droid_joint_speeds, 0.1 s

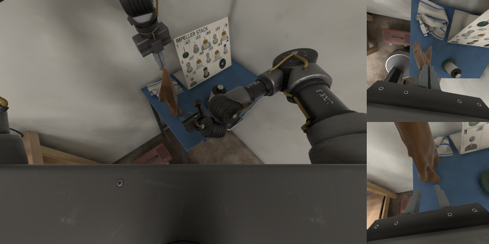R joints 81 16 -116 131 -40 -72 -40, 430 -11 910, 61 46 -65, 60 -80 0, 36. L joints 117 16 -104 95 -72 21 22, 551 87 1117, 9 -14 -99, 51 -84 17, 3. Torso joints 764. Base. Head 0 62. Camera 115 0 1441, 47 0 -88, 0 -100 0

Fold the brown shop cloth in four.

[0.00, 0.28, 0.10, 0.05, 0.40, 0.22, -0.60, 0.68, 0.14, -0.05, -0.06, -0.02, 0.03, 0.12, -0.58, 0.97, -0.005, 0.000, 0.000, 0.00, 0.00, 0.00]
